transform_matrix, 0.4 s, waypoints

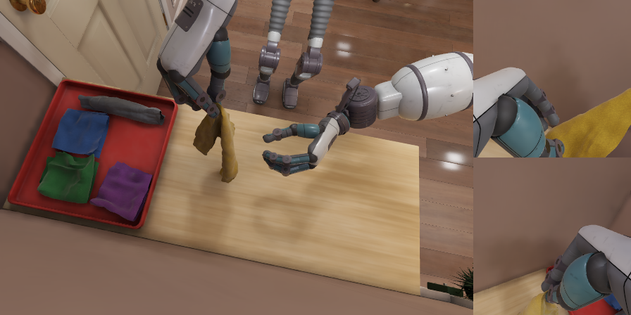R 774 -237 372, 25 22 -94, 66 -75 0, 0, tips 18 52 153, 30 61 154, 4 61 155. L 759 -106 168, 11 -98 -19, -99 -9 -9, 24, tips 21 -35 153, 29 -80 155, 6 -80 154. Base. Camera 980 -177 765, -29 -1 -96, -14 99 3
right matrix: 0.705 0.665 0.248 0.774 0.627 -0.747 0.222 -0.237 0.333 -0.001 -0.943 0.372; gripper: 0.000; thumb: 0.018 0.052 0.153; index: 0.030 0.061 0.154; middle: 0.004 0.061 0.155
left matrix: -0.075 -0.991 0.107 0.759 -0.198 -0.090 -0.976 -0.106 0.977 -0.094 -0.190 0.168; gripper: 0.024; thumb: 0.021 -0.035 0.153; index: 0.029 -0.080 0.155; middle: 0.006 -0.080 0.154
base: 0.000 0.000 0.000

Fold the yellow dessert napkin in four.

right matrix: 0.705 0.665 0.248 0.774 0.626 -0.747 0.222 -0.237 0.333 -0.001 -0.943 0.372; thumb: 0.026 0.088 0.136; index: 0.028 0.037 0.143; middle: 0.007 0.049 0.148
left thumb: 0.022 -0.035 0.153; middle: 0.006 -0.081 0.155
